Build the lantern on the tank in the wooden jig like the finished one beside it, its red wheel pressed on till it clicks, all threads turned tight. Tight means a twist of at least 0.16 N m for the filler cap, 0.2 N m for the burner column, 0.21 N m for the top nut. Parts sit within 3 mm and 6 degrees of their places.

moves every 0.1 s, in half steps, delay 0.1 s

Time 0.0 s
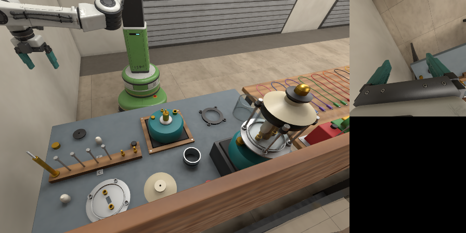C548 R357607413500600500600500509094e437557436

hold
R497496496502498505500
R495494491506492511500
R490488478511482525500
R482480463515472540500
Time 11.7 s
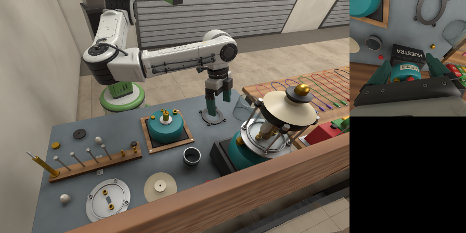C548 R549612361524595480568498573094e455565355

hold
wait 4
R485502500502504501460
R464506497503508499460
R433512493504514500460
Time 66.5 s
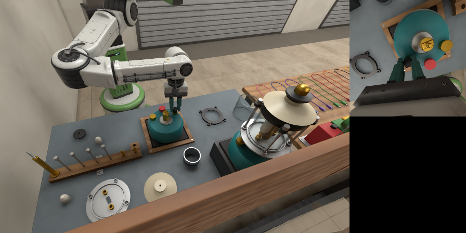C548 R506637380502599485401500486022e430571357

R500502500500500500511
hold
hold
hold
hold
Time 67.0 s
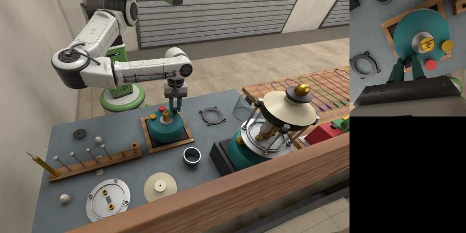C548 R506637380502599485401500486033e430571357

hold
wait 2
R500484500
R500464500
R501434494
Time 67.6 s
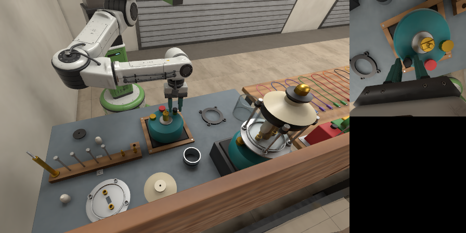C548 R507635380502599484401500486033e430569357

R506414483502500501540
R515422458504500502540
R523450436506500501540
R531494411509500500540
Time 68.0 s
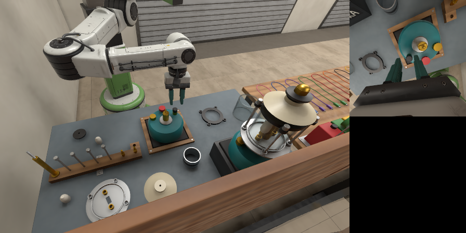C548 R509620374501599486401499486042e430561356

R536528393509500500539
R539550388510500502500
R538558390508500502500
R537560392509500500500
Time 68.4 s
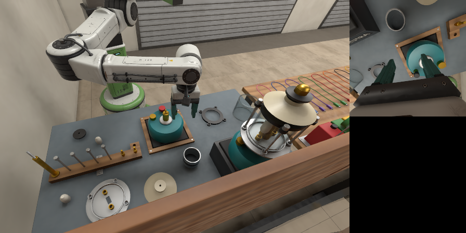C548 R516626352500600494401499486078e435565355

R535560397507500499500
R528558416506500501500
R520554439
R512544466500500500500
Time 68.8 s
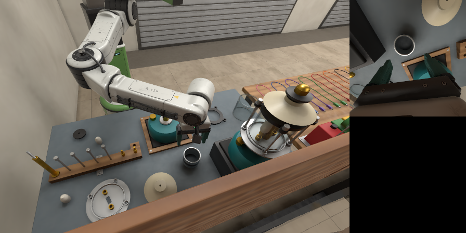C548 R522636335500600499401500486086e443570355

R506532487
R502518496
R500506500500500500500
hold
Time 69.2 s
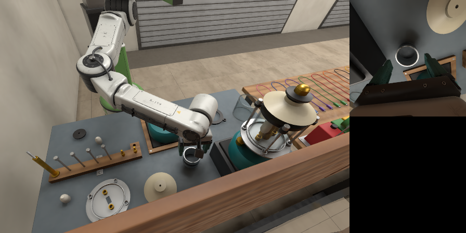C548 R524643330500600500401500486086e446574356

hold
hold
R500508500500500500494
R502520501
R502534501e504526506
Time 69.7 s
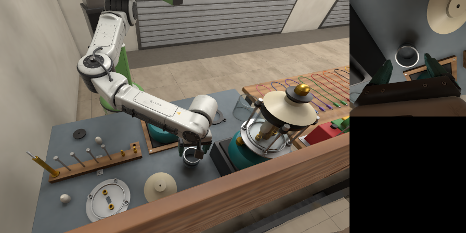C548 R524645330500600500401500486086e447575356

R502540501
R500534500
R500522500
hold
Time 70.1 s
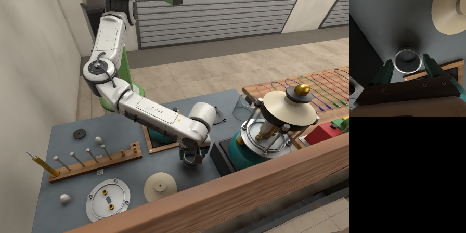C548 R524652330500600500401500486080e448579357

R500502500
R500500500
R500500500500500500494
hold
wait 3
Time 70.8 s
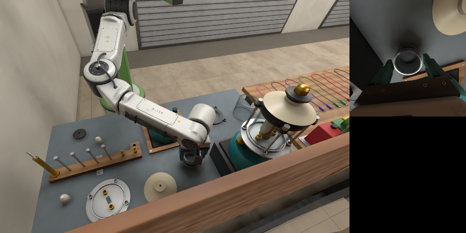C548 R524653330500600500401500486079e448579357

R500498500500500500494
hold
R500498500500500500494
hold
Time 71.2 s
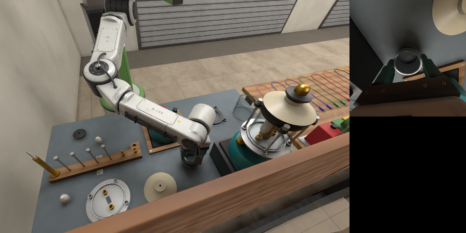C548 R524653330500600500401500486069e448579357

hold
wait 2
R500484500
R499464502
R493430510
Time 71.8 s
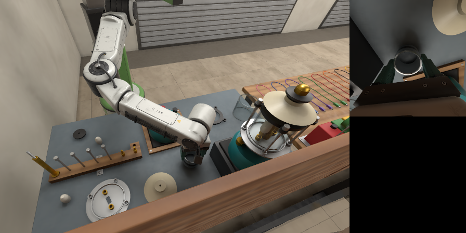C548 R524651330500600500401500486068e447577357

R484406521
R469396543
R454400565
R442414583
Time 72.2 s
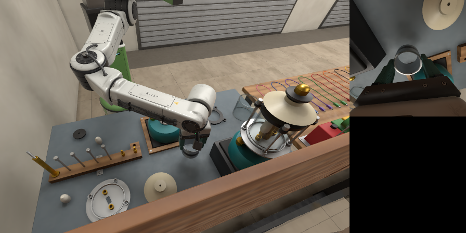C548 R520632336500600500401500486068e437567355

R435426591
R434434595
R435436593e432476514
R441446585
